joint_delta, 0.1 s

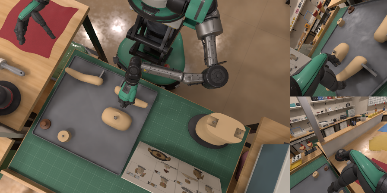R joints 131 85 -81 129 70 -84 114, 499 -297 360, 60 43 -67, 57 -82 -1, 96, tips 15 -12 123, 21 106 124, 4 106 125, -13 107 122, -28 104 102. L joints 90 38 -80 116 48 -91 60, 508 75 72, -3 22 -97, -98 19 7, 56, tips 15 -12 125, 24 -82 126, 6 -83 125, -10 -40 66, -21 -39 60. Torso joints 180. Base. Camera 683 234 1187, -18 -8 -98, -42 91 0

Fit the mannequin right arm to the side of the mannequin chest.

Rt500500500i500500500m500500500r500500500 L493499493500488503504501t500500500i501500500m500500500r500500499l501500500 B500500500
